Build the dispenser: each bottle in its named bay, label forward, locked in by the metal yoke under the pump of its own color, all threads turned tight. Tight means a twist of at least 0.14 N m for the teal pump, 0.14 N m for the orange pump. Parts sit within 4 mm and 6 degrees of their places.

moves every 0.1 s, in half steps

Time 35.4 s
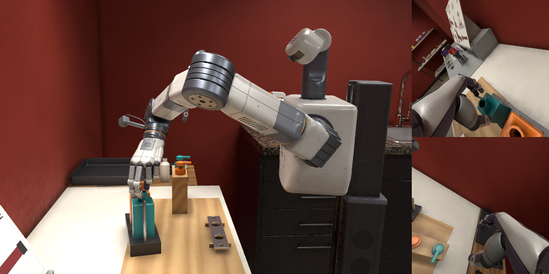C512 R470550585500600500400500507060t515510625i524584625m506585625r490540566l478539559e522532656 L456581492500600498521502598052t515487625i524420626m506420625r490459561l478460555e499507450

R557562380500494500500t500510499i499495500m500493499r500500498l501500499 L505420456502510500500m501500500r500501505l500500503
R557562380498494500500t500495500i500503500m500501501r500500501l500500501e444496432 L506424428502514500500t500499500r500501503l500500502
R559562380498494498500m500502500e448478421 L509430400502518500500r500500502
R559562380500494498500e446480409 L513440382500520498500r500500501
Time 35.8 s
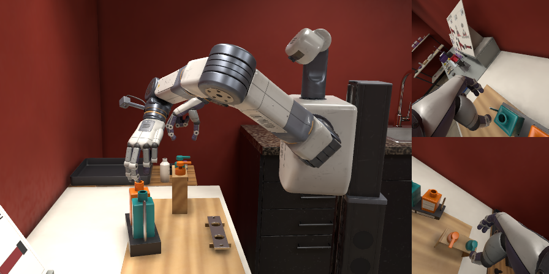C512 R481563562500600500400500503056t515512624i524583626m506583625r490540565l479539559e511530643 L457567480500600499529501596052t515487624i524419626m507420625r490460566l478460558e510504438

R559560380500494500500e447476395 L515442374500520500500l501500501
R557560382500494500500e453474385 L513448380500518500500
R557562382500494500500e457482375 L513452390500516500500l501501501
R557562382500494500500e462492369 L510462414500514500500
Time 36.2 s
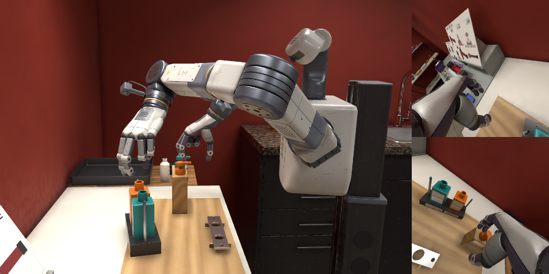C512 R492574539500600500400500500060t515509625i524584625m506584625r490541566l479539559e502526621 L459556457500600500541500591052t515487624i524419626m507420625r490460566l479461559e526509419

R559562380498494500500e474486361 L506474440500510500500
R555562386498494500500e484492364 L503486468
R553566393498494500500e490516366 L502494486
R545576407500494498500e489552386 L500498498
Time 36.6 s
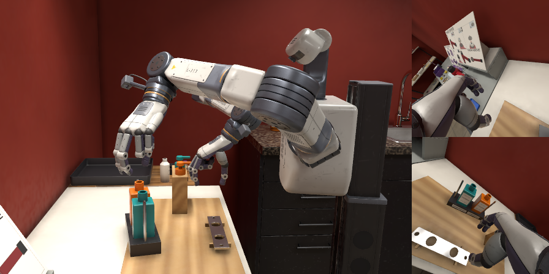C512 R502586517500600500400500496060t515509625i524584625m506584625r490541566l479539559e498526595 L460553449500600500545500589052t515487624i524419626m507420625r490460566l479461560e532512414

R534588429500494498500e490580416
R521596457500494500500e491608450
R511600480498494500500e491624478
R506584494e496610500
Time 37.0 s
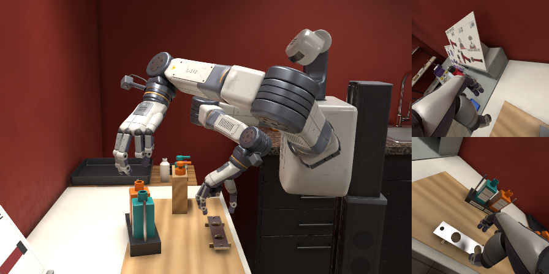C512 R507602507500600500400500492060t515509625i524584625m506584625r490541566l479539559e496544583 L460553448500600500545500589052t515487624i524419626m507420625r490460566l479461560e532513414

R500560500498498500500e500580508
R500534502e502546506
hold
R500504500
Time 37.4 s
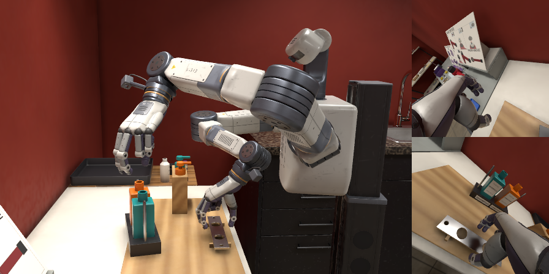C512 R508612507500600500400500491060t515509625i524584625m506584625r490541566l479539559e496555584 L460553449500600500545500590052t515487624i524419626m507420625r490460566l479461560e532512414

hold
hold
R500504500500500502500t500505500i500495500m500495500e500510502
R500512500500500504500e502522500
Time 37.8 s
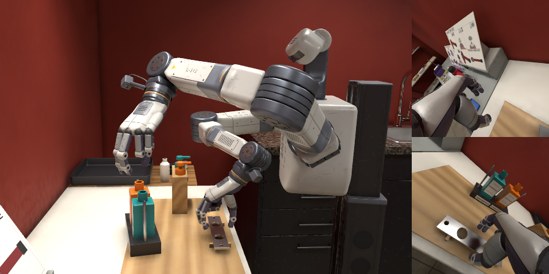C512 R508613506500600499400500491056t515511625i524582625m506582625r490541566l479539559e496556583 L460553449500600500545500590052t515487624i524419626m507420625r490460566l479461560e532512414

R500520500500500504500t500505500i500495500m500495500e504532500
R500524500500500504500t500504500i500495500m500495500e506534498
R500522500t500504500i500495500m500495500e506532500
R500516500t500504500i500495500m500495500e504528504
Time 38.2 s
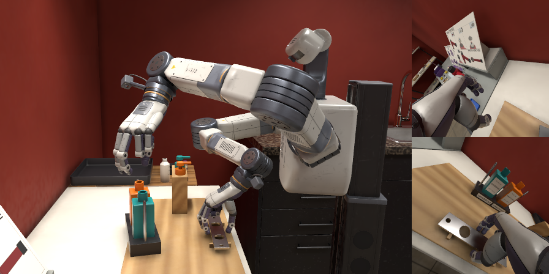C512 R508617506498600500400498491046t515516625i524576626m506576625r490541566l479539559e497562583 L460553449500600500545500590052t515487624i524419626m507420625r490460566l479461560e532512414

Rt500504500i500495500m500495500e504518500
Rt500504500i500495500m500495500
Rt500505500i500495500m500495500
Rt499500500i500497500m501500500
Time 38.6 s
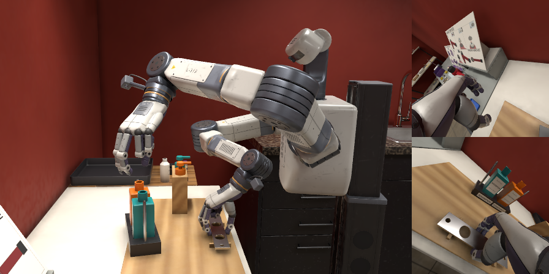C512 R507618506497600500400497491038t515519625i524571626m506571625r490541566l479539559e497564584 L460553449500600500545500590052t515487624i524419626m507420625r490460566l479461560e532512414

Rt500508499i500497499m500498499
R502498500t501516497i499494498m500494498r500500497l500500497
R500488500t502522495i499491498m499491497l501500497e502510502
R500472500t502520495i499490498r500500497e500504504
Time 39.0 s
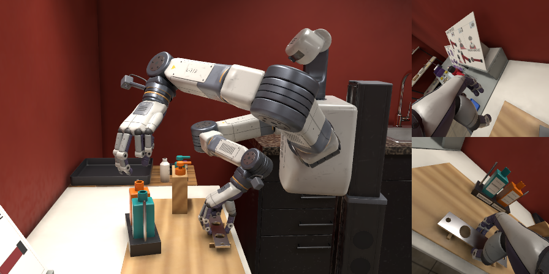C512 R508616506498600500400498491035t515521624i524571625m506571625r490540563l479539557e498565584 L460553449500600500545500590052t515487624i524419626m507420625r490460566l479461560e532512414

R500444500500498502500t502521495i499488498m500489497r500500497l501501498
R498416500498496504500t502520495l501500498e490444500
R486400498498494506500r500500497l500500498e488412502
R468398499498494508500r500500497l500500498e488388512
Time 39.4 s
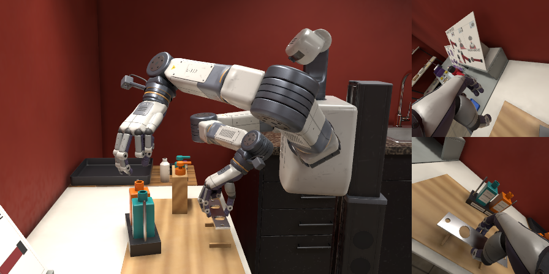C512 R507604506495600499401495489035t515521624i524570626m507571625r490540561l479540555e496556584 L460553449500600500545500590052t515487624i524419626m507420625r490460566l479461560e532513414

R438410496498494510500e493396528
R414426494498492510500r500501497l500501498e497430536
R392444493498492510500
R382452491498492510500
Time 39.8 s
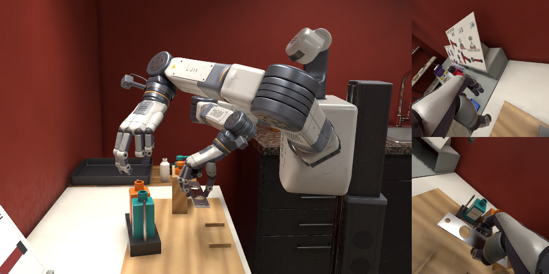C512 R492588505489599498402489484035t515521624i524570626m507571625r490541557l479541552e495541590 L460552449500600500545500590052t515487624i524419626m507420625r490460566l479461560e532512414

R376458491496492510500r500501499l500501499
R378458491496492510500
R382460491496492512500
R392468493498492512500r499501499
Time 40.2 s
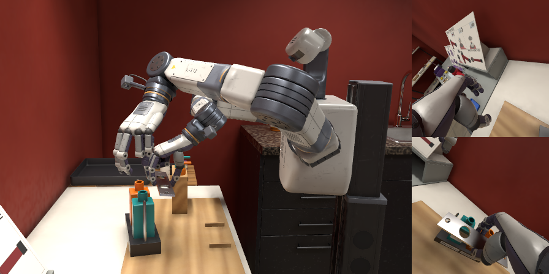C512 R468580504483598495404482479035t515521624i524570626m507571625r490542557l478541551e496537595 L460553449500600500545500590052t515487624i524419626m507420625r490460566l479461560e532512414

R414482494498492510500e500502506
R440496496498494510500e498514504
R468506497498496508500e498516502
R486510498e500506504
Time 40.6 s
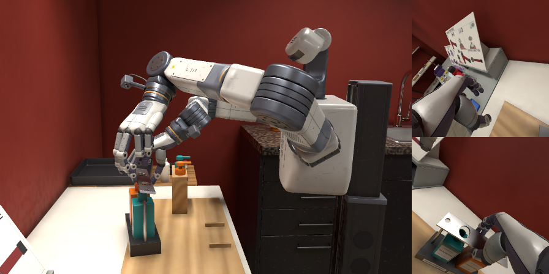C512 R455579503477597494406476475035t515521624i524570626m507571625r490542556l478542551e495538596 L460553449500600500545500590052t515487624i524419626m507420625r490460566l479461560e532512414

R498508500500498502500e500502500
hold
hold
hold
hold
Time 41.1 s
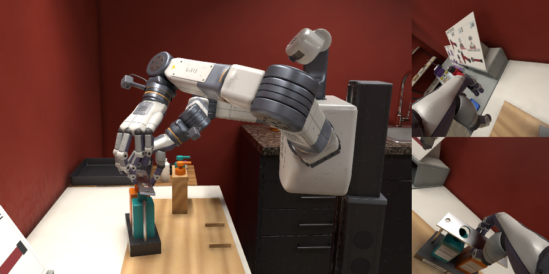C512 R455579503476597494407476474035t515521624i524570626m507570625r490542556l478542551e495538596 L460553449500600500545500590052t515487624i524419626m507420625r490460566l479461560e532512414

R498506500500502500500
R498512500
R498516498500502498500
R500514498
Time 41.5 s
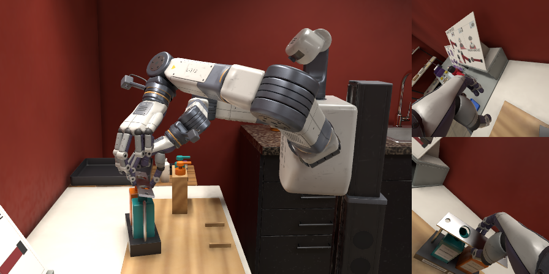C512 R454581503477597494406476475035t515521624i524570626m507570625r490542556l478542551e495539596 L460553449500600500545500590052t515487624i524419626m507420625r490460566l479461560e532512414

R500510500
R500506500
R496502500
R494500498t503521495
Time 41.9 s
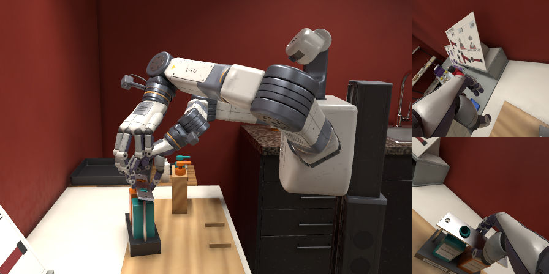C512 R454583503477597494406476475035t515521624i524570626m507570625r490542556l478542551e495540595 L460553449500600500545500590052t515487624i524419626m507420625r490460566l479461560e532512414

R492500496
R494500496
R496502498
R498504500
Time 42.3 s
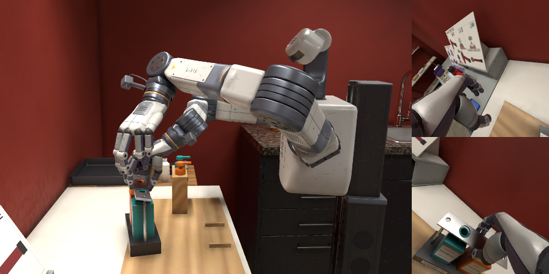C512 R453583502477597494406476475035t516521625i524570626m507570625r490542556l478542551e495540595 L460553449500600500545500590052t515487624i524419626m507420625r490460566l479461560e532512414

R498506500500500494500
R500508500504500486500
R500510500505500480500
R500514500507500476500
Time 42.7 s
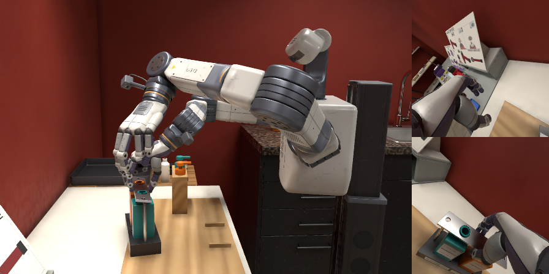C512 R453585502485599496405484475035t516521625i524570626m507570625r490542556l478542551e495540594 L460553449500600500545500590052t515487624i524419626m507420625r490460566l479461560e532512414

R498516500505500478500
R498516498504500482500
R500512498502500490500
R500506500
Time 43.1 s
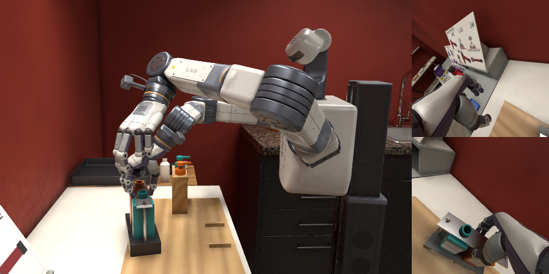C512 R453587502496600498403496475035t516521624i524570626m507570625r490542556l478542551e495542591 L460553449500600500545500590052t515487624i524419626m507420625r490460566l479461560e532512414

hold
hold
Rt501516497i499492498m499493498 Lt500501500i500499500m500499500
R500498500t500505499i500497499m500497499
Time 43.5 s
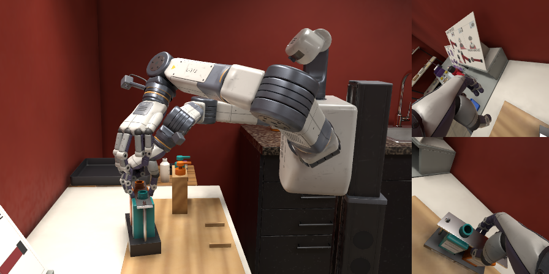C512 R453588502497600499403497474035t516521625i524570626m507570625r490542556l478542551e495542592 L460553449500600500545500590052t515487624i524419626m507420625r490460566l479461560e532512414

R500496500t500499500i500501500m500501500
R500494500t500497500i500503500m500503500
R500490500t500496500i500505500m500505500
R500484502t500492500i499511500m500510500r500500503l500499502
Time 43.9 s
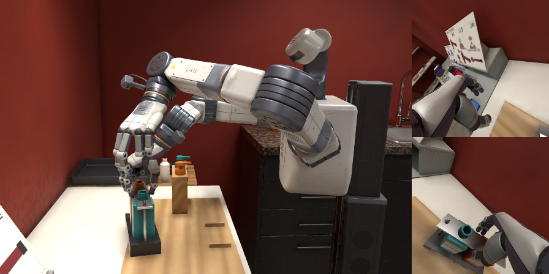C512 R453587502497600498403497475041t516517625i524573626m506573625r490542556l478542551e495541592 L460553449500600500545500590053t515487624i524419626m507419625r490460566l479461560e532512414

R502468508t500495500i499508500m500507500r500499504l501498505
R503452520i500504500r500498507l500499504
R505442546502500500500t499501500r500499504
R510444574502500498500i500499500r500501503l500500502 L500500504500502500500
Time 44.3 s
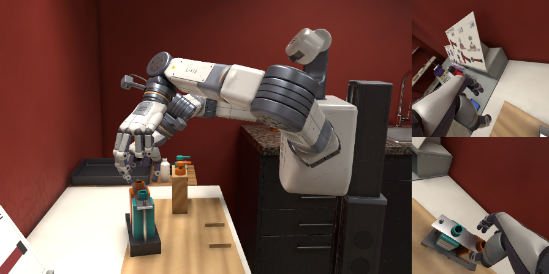C512 R454579506497600499403497475053t516513625i524581626m507580625r490541562l478540556e496537595 L460553449500600500545500590053t515487624i524419626m507419625r490460566l479461560e532512414

R515454606r500500502 L502502514500506500500
R517464626r500500502 L505506530500514500500
R518470640l501500502 L510512560500526500500
R520470640r500500502 L514516588500538500500e488484514
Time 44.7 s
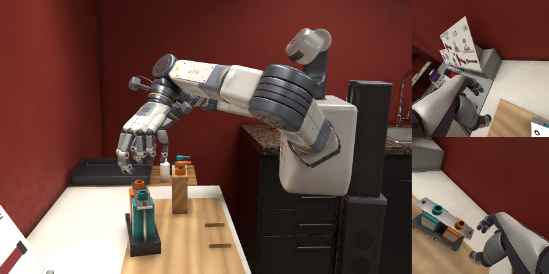C512 R457571531497600499403497475052t515513625i524580626m507580625r490541564l478540558e499533617 L461554456500600500555500584053t515487624i524419626m507419625r490460566l479461560e531512415

R520470640 L517522614500548500500e479476525
R520472640502500498500r500499501l500499501 L519526628500556500500e473474531
R520472638 L522528635500558500500e465474537
R518472638 L522528637500560500500e461472543
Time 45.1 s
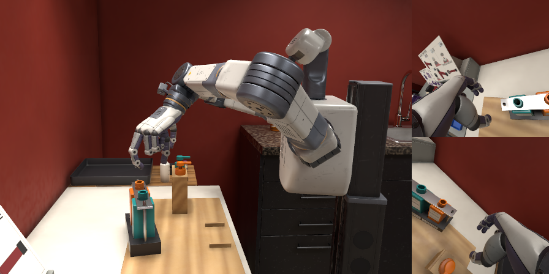C512 R461565558498600499403498475052t515513625i524580626m507580625r490540566l478539559e509533640 L465559480500600499581501559053t515487624i524419626m507419625r490460566l479461560e526507420

R518470640500500498500 L522528637500560500500e455474549
R518470640 L522528637500562500500e453478553
R520472638 L522526635502560500500e452482557
R520472638502500498500 L522528637502560500500e448484563
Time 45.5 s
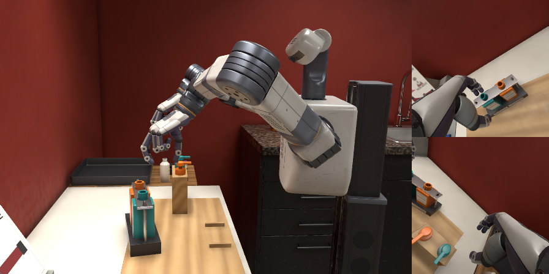C512 R465560584498600499403498475052t515513625i524580626m507580625r490540566l478539559e526535660 L470565506500600499597501522053t515487624i524419626m507419625r490460566l479461560e517503431

R520472638 L522528637502560500500e446488570
R518472636 L522528637500560500500e444492576
R515474626500500498500 L520526636500560500500e446498578
R515476608 L520528634502560500500e448504579
